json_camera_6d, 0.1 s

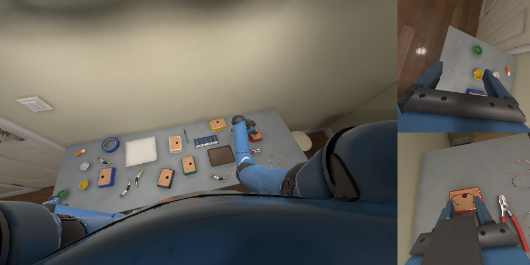R 379 -22 949, 68 19 71, 27 84 -48, 50. L -656 360 642, -57 33 75, -27 -94 21, 94. Base. Head -11 60. Camera 910, 0 -50 -87
{"right": {"position": [0.379, -0.022, 0.949], "rotation": [0.680, -0.517, -0.519, 0.267, 0.835, -0.481], "gripper": 0.050}, "left": {"position": [-0.656, 0.360, 0.642], "rotation": [-0.776, 0.087, -0.625, -0.273, -0.939, 0.208], "gripper": 0.094}, "base": [0.000, 0.000, 0.000], "head": [-0.193, 1.047]}

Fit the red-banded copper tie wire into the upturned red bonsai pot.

{"right": {"position": [0.379, -0.021, 0.950], "rotation": [0.682, -0.514, -0.520, 0.263, 0.836, -0.481], "gripper": 0.050}, "left": {"position": [-0.656, 0.360, 0.642], "rotation": [-0.776, 0.087, -0.625, -0.273, -0.939, 0.208], "gripper": 0.094}, "base": [0.000, 0.000, 0.000], "head": [-0.193, 1.046]}
